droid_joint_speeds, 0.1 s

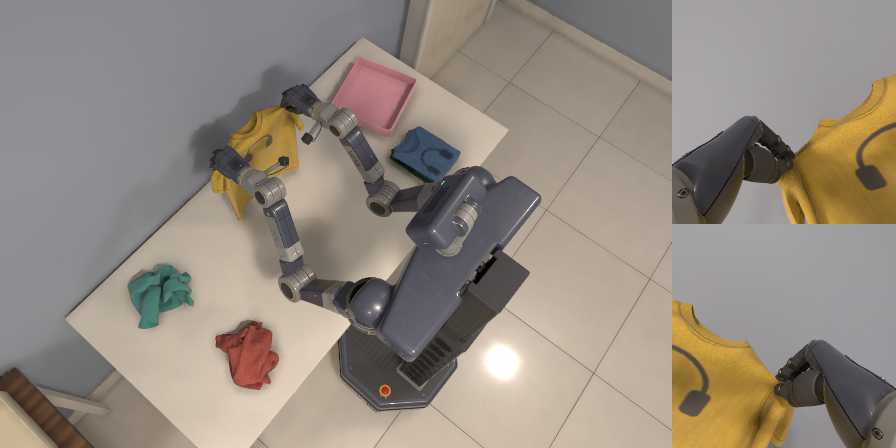R joints -15 53 9 86 -12 -64 1, 703 -129 386, 61 0 -79, 79 0 61, 0, tips 15 39 125, 21 52 126, 5 50 127, -12 47 121, -28 49 110. L joints 6 55 -20 87 -2 -66 18, 702 138 388, 61 0 -79, -79 0 -61, 0, tips 15 -41 124, 22 -51 126, 5 -52 126, -12 -47 122, -27 -49 110. Torso joints 601. Base. Camera -60 551 1747, 25 -32 -91, -75 -66 2

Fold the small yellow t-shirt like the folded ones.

[0.03, 0.13, -0.01, -0.14, 0.00, 0.13, 0.00, 0.99, 0.000, 0.000, 0.000, 0.000, 0.000, 0.000, 0.000, 0.000, 0.000, 0.000, 0.000, 0.000, 0.000, 0.000, 0.000, -0.01, 0.14, 0.02, -0.11, 0.00, 0.06, -0.04, 1.00, 0.000, 0.000, 0.000, 0.000, 0.000, 0.000, 0.000, 0.000, 0.000, 0.000, 0.000, 0.000, 0.000, 0.000, 0.000, 0.000, 0.000, 0.000, 0.00]
